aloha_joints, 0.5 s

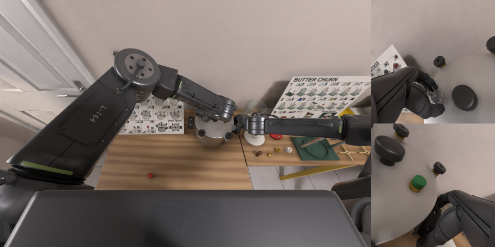R joints 84 63 -125 118 21 -53 96, 459 -273 105, 0 -1 -100, 99 -11 0, 66, tips 13 1 105, 20 80 106, 5 79 105, -8 34 52, -18 33 48. L joints 94 -13 -123 82 69 -81 133, 480 -95 160, 0 0 -100, -86 -51 0, 30, tips 12 -18 105, 19 -61 106, 6 -61 106, -8 -33 56, -18 -33 50. Torso joints 872. Base. Head 0 58. Camera 123 -3 678, 53 0 -85, 0 -100 0
[1.646, -0.230, -2.138, 1.433, 1.200, -1.412, 2.329, 0.37, 0.012, -0.018, 0.105, 0.019, -0.061, 0.106, 0.006, -0.061, 0.106, -0.008, -0.033, 0.056, -0.018, -0.033, 0.050, 1.472, 1.101, -2.175, 2.066, 0.363, -0.925, 1.682, 0.82, 0.013, 0.001, 0.105, 0.020, 0.080, 0.106, 0.005, 0.079, 0.105, -0.008, 0.034, 0.052, -0.018, 0.033, 0.048, 0.872, 0.000, 0.000, 0.000, -0.001, 1.012]

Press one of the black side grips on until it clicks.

[1.645, -0.230, -2.139, 1.432, 1.199, -1.412, 2.330, 0.06, 0.013, -0.028, 0.103, 0.019, -0.050, 0.105, 0.005, -0.050, 0.104, -0.008, -0.033, 0.056, -0.018, -0.033, 0.050, 1.472, 1.100, -2.175, 2.065, 0.366, -0.924, 1.681, 0.63, 0.014, 0.035, 0.101, 0.019, 0.062, 0.106, 0.005, 0.061, 0.103, -0.008, 0.034, 0.049, -0.018, 0.034, 0.045, 0.872, 0.000, 0.000, 0.000, -0.001, 1.012]
